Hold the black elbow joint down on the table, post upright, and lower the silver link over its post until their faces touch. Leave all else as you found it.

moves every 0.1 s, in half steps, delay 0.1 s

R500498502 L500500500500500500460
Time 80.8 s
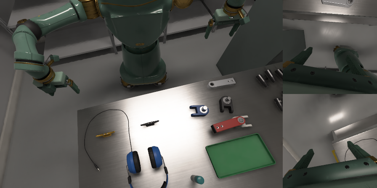C563 R400642325500600500600500505110e365603386 L585634394499600500400499495110e607569462

L501504484500510500460
L503510460500528500466
R500500500 L507520429500552500500
L510528405500572500500
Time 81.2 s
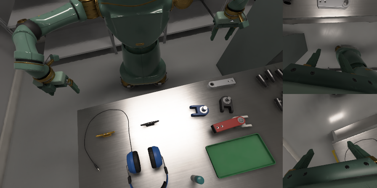C563 R400642326499600500600501505110e365603386 L585636388499600501400499508058e609570457

L509534391500584498500
L509538387500590498500
L509542389498590500500
L509546393498590500500
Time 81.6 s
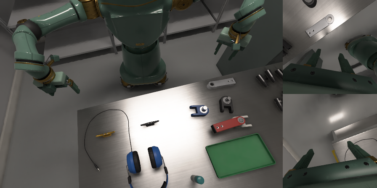C563 R400642325499600500600501505110e365603386 L587643366500600502422499563058e614578434

L508552403496584500500
L505552420496574500500
L504546444496558500500
L502542466496544500500
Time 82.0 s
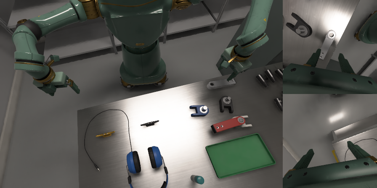C563 R400642325499600500600501505110e365603386 L589654348500600502467499594058e610582416

L501528484496526500500
L500512496498512500500
hold
hold
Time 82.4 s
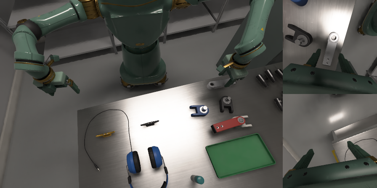C563 R400642325499600500600501505110e365603386 L589659344500600500483500599058e609585411

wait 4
L500498502
hold
hold
L502516504
L502534506500502500500
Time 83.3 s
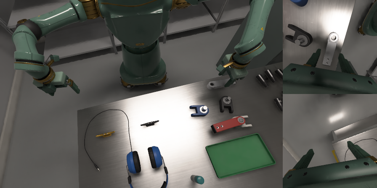C563 R400642325499600500600501505110e365603386 L589659344500600500483500599058e609585411

L502542506
L502538504
L500530502
L500522502
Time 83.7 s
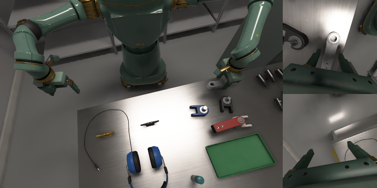C563 R400642325499600500600501505110e365603386 L590667345500600500484500599058e610588410

L500510502
hold
hold
hold
R500498500500500500460 L500500500500500500460
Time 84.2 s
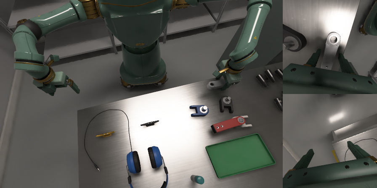C563 R400642325499600500600501505110e365603386 L590670345500600500484500599058e610589410

R500498500500500500460 L500500500500500500460
R500498502500500500460 L500498500500500500460
R500500502500500500485 L498498502500500500490
L498498502500500500490
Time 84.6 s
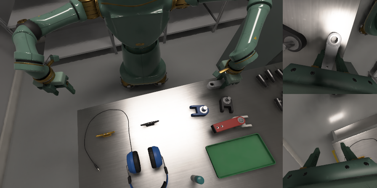C563 R400642325499600500600501505062e365603386 L590670345500600500484500599034e610589410

L500498502500500500490
R512498503502504500500 L498490500500496500500
R533500508504512500500 L492476499498488500500
R561502512510524499500 L480468495498466500500
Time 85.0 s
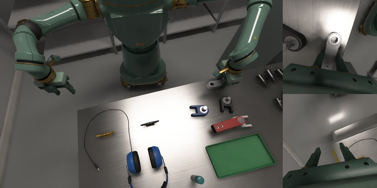C563 R402642325499600501600501503062e366603386 L589669345500600500482500598034e610589410

R583504515518538499500 L463474492498438500500e479472481
R599504516522548497500 L451482487500420500500e470468472
R605504517524552494500 L447490487500414502500e462464466
R605504519524552492500 L447494487498412502500e458462467
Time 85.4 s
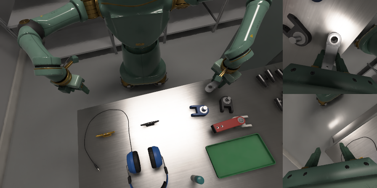C563 R419643328503599513597501475062e374599379 L582665343500600500441500580034e606584407

R607504517523554488500 L445496488498410500500e468478472
R607504515519554487500 L445496488498410500500e482502475
R607504515519552485500 L447496489498412500500e486512475
R609506513517552483500 L447496489498412502500e484510475
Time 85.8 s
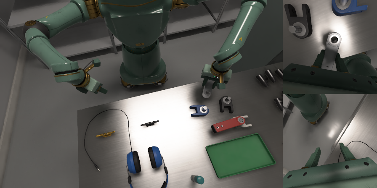C563 R442644331517595525580501440062e384596372 L570665340501600500404501528034e599579400

R609506511517554481500 L445496488498410502500e486514475
R609504511515552479500 L445496488498412502500e488526471
R611506509513552477500 L445498488498410500500e488528471
R611508507511554477500 L447498487498410500500e484522471
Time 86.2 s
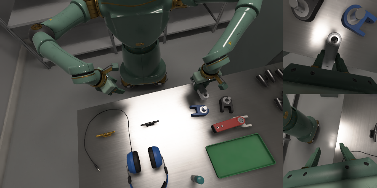C563 R464646333538589525553501415062e390598369 L559665338500600500406500465034e596582394

R609508507508554475500e506512496 L445496488498410502500e480518473
R609508505504554476500e511518491 L447496489498412502500e478518475
R606510501502554476500e515516491 L449496489498416500500e478518475
R600512499500550476500e523500490 L455502491498426500500e474510478
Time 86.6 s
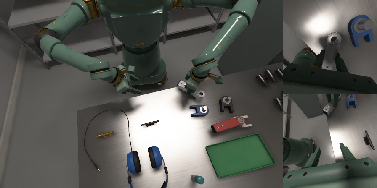C563 R487648333559580511517501401062e394601366 L548665335500600501446500416034e592587388

R586512498499544478500e530472494 L465510492498440500500e473500480
R566512498497534482500e536458496 L478518495498458500500
R546514499497526486500e532454500 L488520499498478500500
R528512498497516490500e528464500 L494516500500492500500
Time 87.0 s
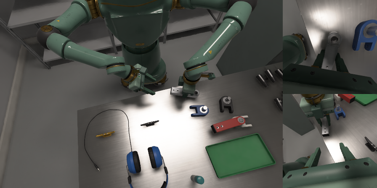C563 R505652333570571491486501401062e402595365 L542669333500600500482500402034e587588384

Re514480501
hold
hold
hold
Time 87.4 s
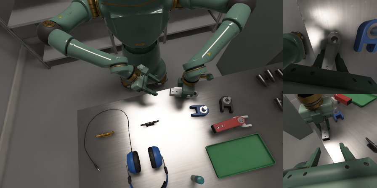C563 R506653332571569488483500401062e404592365 L541670333499600500483500401034e586589383

hold
hold
R500496502
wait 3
L500500502500500498523
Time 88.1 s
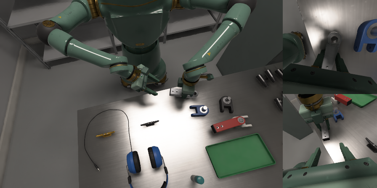C563 R506653332571569488483500401062e404592365 L541670333499600500483500401034e587589383

hold
L500500502
hold
L502482500
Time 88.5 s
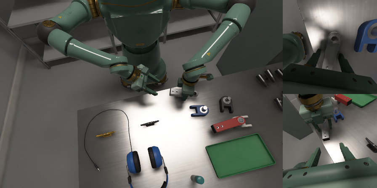C563 R506653332571569488483500401062e404592365 L541670333500600500483500401057e586589383

L506454500
L520436497498518496500
L544438491497550490500
R504500502 L563452486495576486539e530504524
